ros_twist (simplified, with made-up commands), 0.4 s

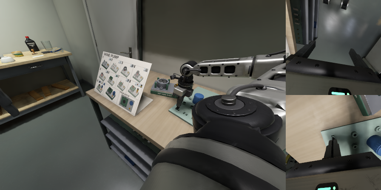R 199 -539 58, 0 0 -100, -16 -99 0, 3. L 402 39 288, 0 0 -100, 0 100 0, 110. Base. Head -52 36. Camera 94 -69 438, 50 -64 -59, -79 -62 0

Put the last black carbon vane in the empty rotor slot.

right_twist: {linear: {x: 0.002, y: -0.001, z: 0.054}, angular: {x: 0.00, y: 0.00, z: -0.01}}
right_gripper: {position: 0.000}
left_twist: {linear: {x: 0.000, y: 0.000, z: 0.000}, angular: {x: 0.00, y: 0.00, z: 0.00}}
left_gripper: {position: 0.110}
cmd_vel: {linear: {x: 0.000, y: 0.000}, angular: {z: 0.000}}
head: {pan: 0.00, tilt: 0.00}
